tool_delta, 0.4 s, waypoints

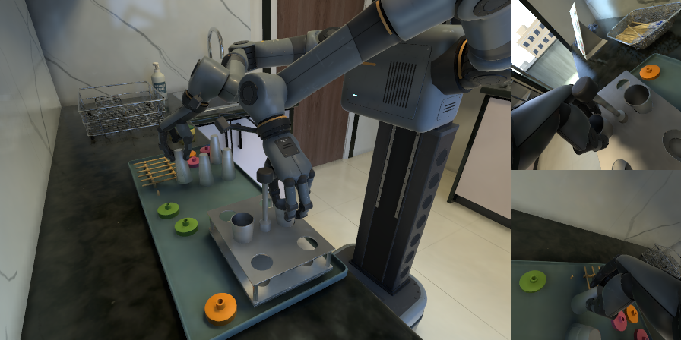R -206 327 687, 5 100 -6, -98 6 19, 19, tips 17 28 124, 25 63 124, 6 65 124, -14 43 56. L 51 330 457, 3 100 4, -49 -2 87, 36, tips 17 -17 124, 26 -70 125, 6 -71 125, -14 -43 56. Base. Camera 428, -1 48 88, 100 2 0

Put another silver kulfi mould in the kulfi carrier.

R498495472531527508486t501517495i499492497m500492497r500500500 L498505478500500500518t500508500i501488500m500489500r500501505 B500500500
